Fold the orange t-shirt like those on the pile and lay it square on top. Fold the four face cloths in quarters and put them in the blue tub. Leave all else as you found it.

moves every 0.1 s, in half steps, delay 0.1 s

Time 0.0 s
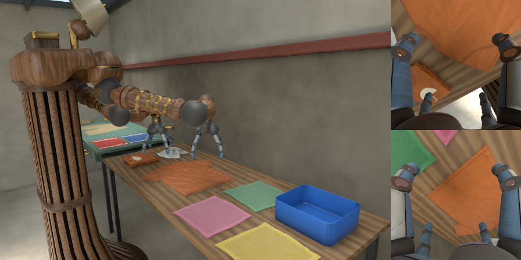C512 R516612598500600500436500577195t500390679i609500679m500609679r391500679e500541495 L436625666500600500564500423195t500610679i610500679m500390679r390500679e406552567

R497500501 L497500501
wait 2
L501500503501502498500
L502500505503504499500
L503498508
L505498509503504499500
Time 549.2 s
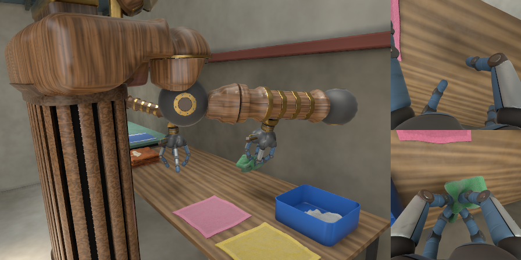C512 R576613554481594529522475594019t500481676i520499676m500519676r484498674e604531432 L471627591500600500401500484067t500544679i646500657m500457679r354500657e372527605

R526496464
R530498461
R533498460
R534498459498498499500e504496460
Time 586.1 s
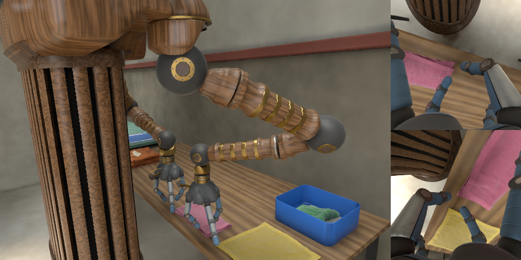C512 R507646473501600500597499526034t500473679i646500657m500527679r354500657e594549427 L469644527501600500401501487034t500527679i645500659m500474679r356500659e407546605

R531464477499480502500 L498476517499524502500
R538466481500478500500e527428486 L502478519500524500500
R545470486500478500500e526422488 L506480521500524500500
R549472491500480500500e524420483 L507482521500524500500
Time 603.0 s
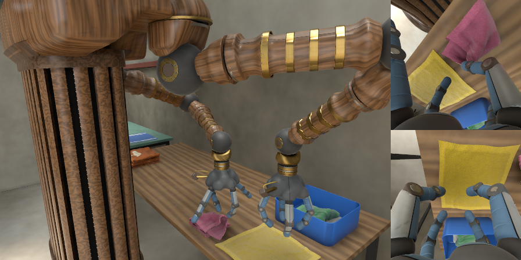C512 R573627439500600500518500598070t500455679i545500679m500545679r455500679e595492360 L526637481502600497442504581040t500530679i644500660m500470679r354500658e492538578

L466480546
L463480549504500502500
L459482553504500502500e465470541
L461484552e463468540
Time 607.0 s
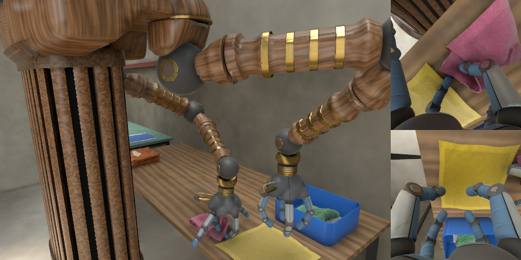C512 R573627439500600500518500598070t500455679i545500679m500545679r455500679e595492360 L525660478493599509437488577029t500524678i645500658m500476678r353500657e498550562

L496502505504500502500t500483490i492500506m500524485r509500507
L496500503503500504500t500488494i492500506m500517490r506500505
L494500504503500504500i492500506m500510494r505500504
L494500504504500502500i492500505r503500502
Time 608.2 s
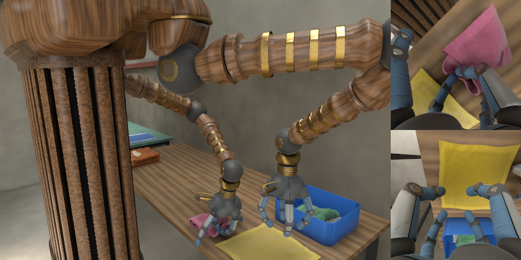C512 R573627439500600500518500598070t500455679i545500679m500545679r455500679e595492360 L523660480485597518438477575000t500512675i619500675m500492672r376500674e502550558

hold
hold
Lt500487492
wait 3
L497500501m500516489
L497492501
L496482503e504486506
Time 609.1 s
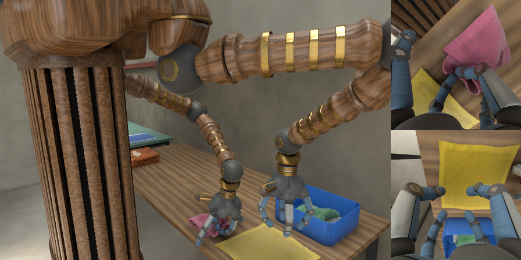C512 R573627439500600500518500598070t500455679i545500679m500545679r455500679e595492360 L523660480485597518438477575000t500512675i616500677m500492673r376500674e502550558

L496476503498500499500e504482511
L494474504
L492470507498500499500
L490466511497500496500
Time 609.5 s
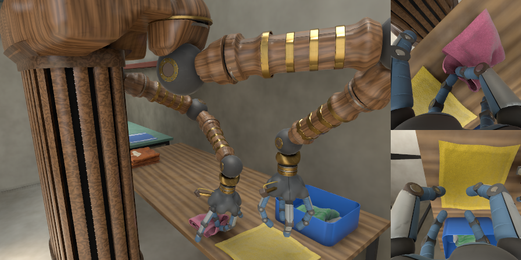C512 R573627439500600500518500598070t500455679i545500679m500545679r455500679e595492360 L522655481486597517438478575000t500512675i616500677m500492673r376500674e502547560

L488466516497500496500
L484466519496500498500
L481464524495502497500
L479468525494502495500e476474544
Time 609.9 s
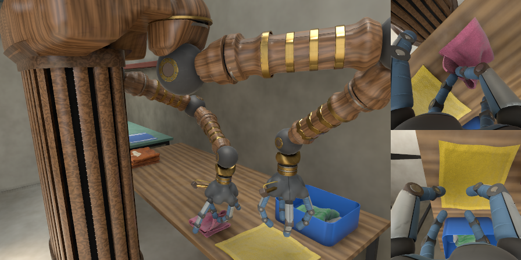C512 R573627439500600500518500598070t500455679i545500679m500545679r455500679e595492360 L520647484488598515438481576000t500512675i616500677m500492673r376500674e499543567

L483482516
L493494505
hold
hold
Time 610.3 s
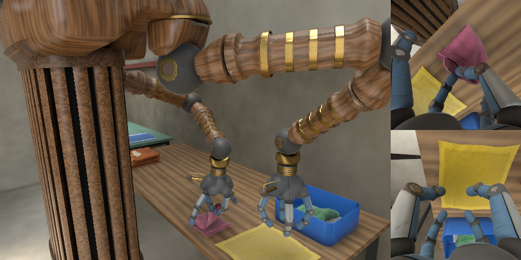C512 R573627439500600500518500598070t500455679i545500679m500545679r455500679e595492360 L518642487490599512438485577000t500512675i616500677m500492673r376500674e496539573

hold
hold
L495490506498500499500
L490478511496500498500
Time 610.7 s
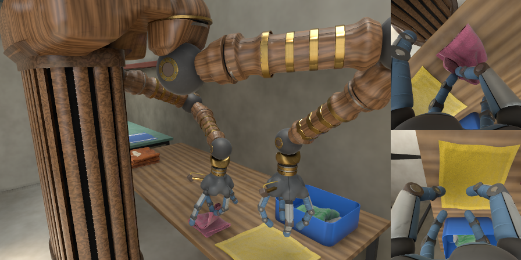C512 R573627439500600500518500598070t500455679i545500679m500545679r455500679e595492360 L518642487490599512438484577000t500512675i616500677m500492673r376500674e496539573

L485470517494500495500
L481468522494502495500
L478466527494502495500
L474468530492502494500
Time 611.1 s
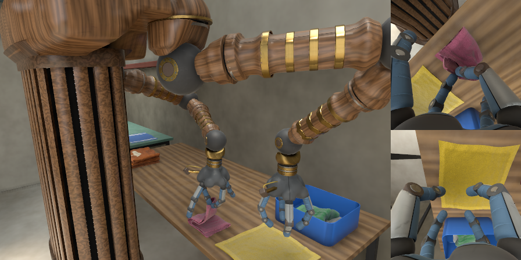C512 R573627439500600500518500598070t500455679i545500679m500545679r455500679e595492360 L515635491494599508438490578000t500512675i616500677m500492673r376500674e491536579

L472472535490502493500e449470555
L466474541490502493500
L463480544492502494500
L464486547492502494500
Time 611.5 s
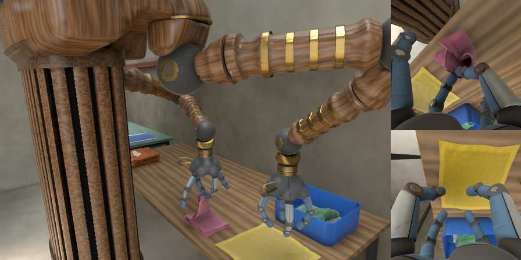C512 R573627439500600500518500598070t500455679i545500679m500545679r455500679e595492360 L509629499499600501439498579000t500512675i616500677m500492673r376500674e480530591

L465496545492500494500
L466504541494500495500
L468512538495502496500
L473516533495502496500
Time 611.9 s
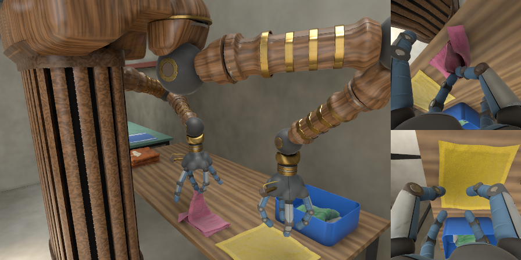C512 R573627439500600500518500598070t500455679i545500679m500545679r455500679e595492360 L502628508504600496440506580000t500512675i616500677m500492673r376500674e463527602

L478516527495500497500
L482514523496500498500e463490517
L489510513e481492511
Le494498504
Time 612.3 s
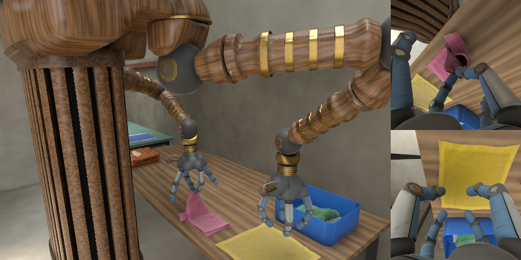C512 R573627439500600500518500598070t500455679i545500679m500545679r455500679e595492360 L498631514506600493441509580000t500512675i616500677m500492673r376500674e452525607

L498502499500500500500
hold
hold
hold
L494504508499500497500
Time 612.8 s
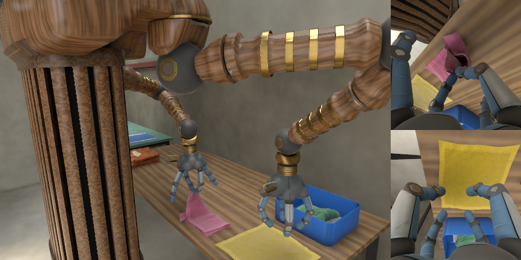C512 R573627439500600500518500598070t500455679i545500679m500545679r455500679e595492360 L498632514506600493441509580000t500512675i616500677m500492673r376500674e451525607

L488508516497500496500
L483512525495502496500
L482516529494502495500
L481522531494502495500
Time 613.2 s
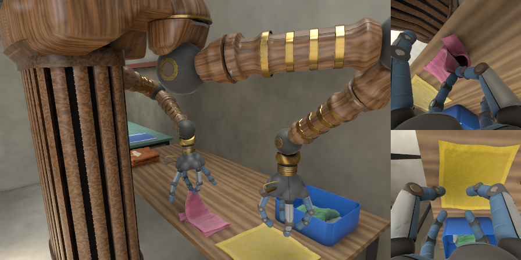C512 R573627439500600500518500598070t500455679i545500679m500545679r455500679e595492360 L496633517508599491441512580000t500512675i616500677m499492673r376500674e445524609

L481524531493502496500
L482526531
L483528530
L486530524
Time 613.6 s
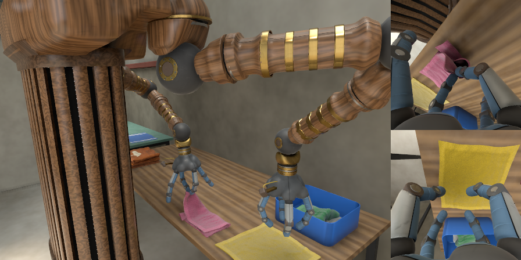C512 R573627439500600500518500598070t500455679i545500679m500545679r455500679e595492360 L492638524510599486443517580000t500511675i616500677m499492673r376500674e434523611

L485530522
L489526519e488502501
L491520514e493502501
L495510506501500498500e496502500
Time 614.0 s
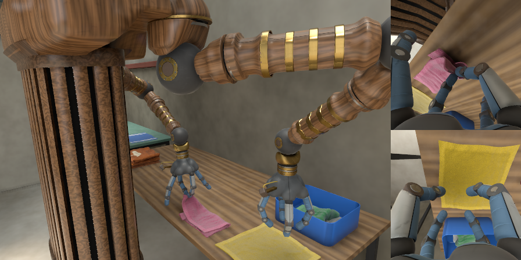C512 R573627439500600500518500598070t500455679i545500679m500545679r455500679e595492360 L489644529510599486443517580000t500511675i616500677m499492673r376500674e429523612

L497504501
hold
hold
L500502504498500504500
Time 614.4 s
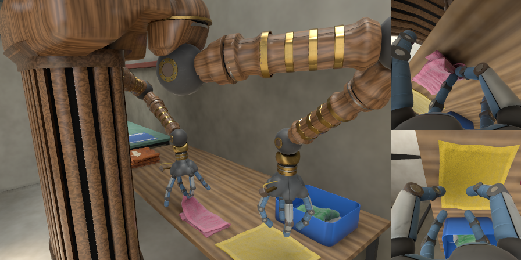C512 R573627439500600500518500598070t500455679i545500679m500545679r455500679e595492360 L489645530511598487443517580000t500511675i616500677m499492673r376500674e429524612

L502504510496500505500
L506506516495500506500
L506506519494500508500
L507506521493500510500e514478503
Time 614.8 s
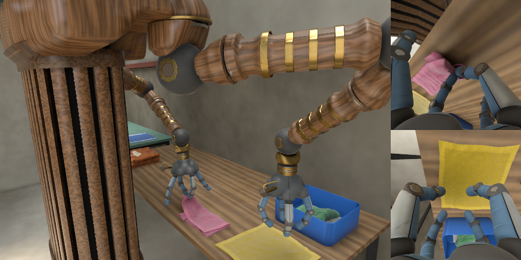C512 R573627439500600500518500598070t500455679i545500679m500545679r455500679e595492360 L489646532508598484442518580000t500511675i616500677m499492673r376500674e430521612

L506506523490500511500e506486501
L506506523490500511500e502492501
L506506523493500510500e502496501
L507508521493500510500e496508500
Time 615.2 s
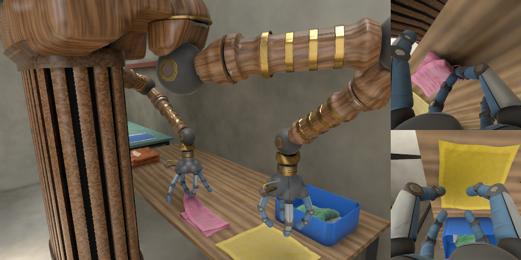C512 R573627439500600500518500598070t500455679i545500679m500545679r455500679e595492360 L491647537500597478441518579000t500511675i616500677m499492673r376500674e432518613

L506506519494500508500e491512500
L504506515495500506500e489514499
L503504512496500505500e487516498
L501502507496500503500
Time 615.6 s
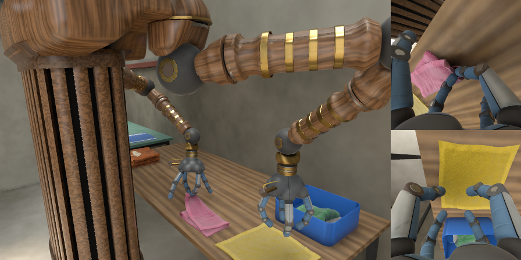C512 R573627439500600500518500598070t500455679i545500679m500545679r455500679e595492360 L492648541494596473440518578000t500511675i616500677m500492673r376500674e431520612

L499502502
hold
hold
L502502501
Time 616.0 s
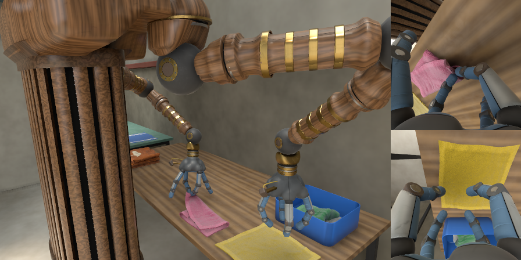C512 R573627439500600500518500598070t500455679i545500679m500545679r455500679e595492360 L493648542493596471440519578000t500511675i616500677m500492673r376500674e430521612

L508500506
L513500511
L514500513
L515502514
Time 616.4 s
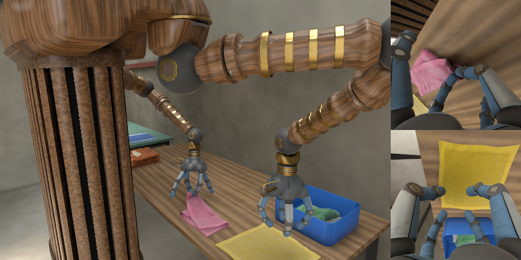C512 R573627439500600500518500598070t500455679i545500679m500545679r455500679e595492360 L495648544493596471440519578000t500511675i616500677m500492673r376500674e431521612

L519502516
L518502513
L515500514
L512500512
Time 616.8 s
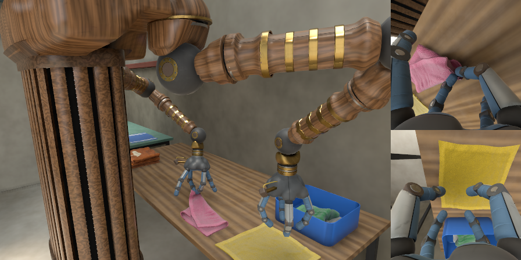C512 R573627439500600500518500598070t500455679i545500679m500545679r455500679e595492360 L499648547493595471440519578000t500511675i616500677m500492673r376500674e432521612

L509500509
L505502504
hold
hold
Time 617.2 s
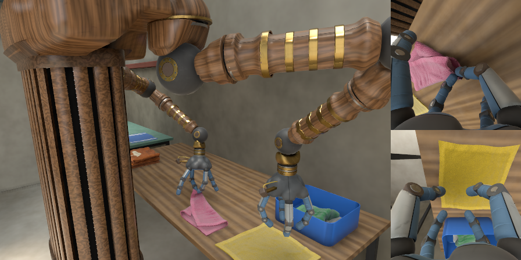C512 R573627439500600500518500598070t500455679i545500679m500545679r455500679e595492360 L501648549493596471440519578000t500511675i616500677m500492673r376500674e433521612

hold
L500496500498500504500
L504492500495500506500
L507488499493500510500
L506486496489500513500e524498496
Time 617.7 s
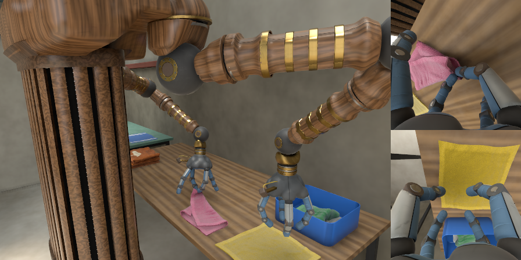C512 R573627439500600500518500598070t500455679i545500679m500545679r455500679e595492360 L502647549490595470439519577000t500511675i616500677m500492673r376500674e434521612

L508484497489500514500
L509482500489500514500
L507484499489500514500
L507484499489500513500
